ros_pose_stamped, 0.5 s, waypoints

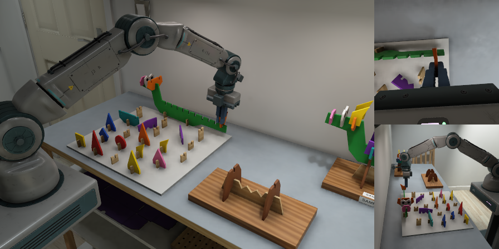R 689 -209 90, 1 9 -100, -6 -99 -9, 5. Base. Camera -261 -702 653, 73 49 -48, 55 -83 -2
pose: {position: {x: 0.6890, y: -0.2093, z: 0.0900}, orientation: {x: -0.999, y: 0.029, z: -0.004, w: 0.046}}
gripper: {position: 0.0050}
base: {forward: 0.0000, left: 0.0000, turn_left: 0.000}

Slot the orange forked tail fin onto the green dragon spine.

pose: {position: {x: 0.6900, y: -0.2076, z: 0.0804}, orientation: {x: -0.999, y: 0.029, z: -0.001, w: 0.041}}
gripper: {position: 0.0000}
base: {forward: -0.0001, left: 0.0000, turn_left: 0.000}
